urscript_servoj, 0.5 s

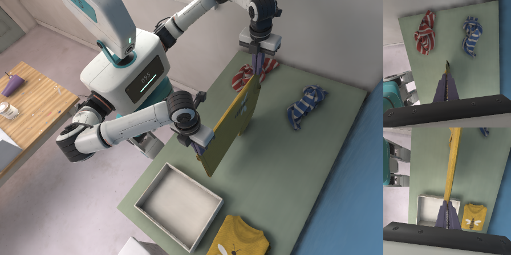R joints 128 22 -109 74 -56 97 -42, 497 -133 314, 0 0 -100, 100 -1 0, 4. L joints 127 38 -108 77 117 -103 -54, 499 259 313, -1 0 -100, 100 -1 -1, 4. Torso joints 305. Base. Camera 770 -321 1004, -43 30 -85, 80 57 -20
servoj([2.2367, 0.3924, -1.9093, 1.2950, -0.9697, 1.6882, -0.7277]) # right
rq_move(247) # right
servoj([2.2191, 0.6683, -1.8871, 1.3373, 2.0389, -1.7932, -0.9400]) # left
rq_move(248) # left
set_torso([0.305])
set_base([0.000, 0.000, 0.0000])

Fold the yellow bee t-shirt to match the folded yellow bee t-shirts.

servoj([2.1336, 0.3378, -1.9318, 1.1691, -1.0282, 1.6412, -0.8062]) # right
rq_move(245) # right
servoj([2.1112, 0.6077, -1.8929, 1.2150, 1.9818, -1.7276, -1.0114]) # left
rq_move(250) # left
set_base([0.000, 0.000, 0.0002])
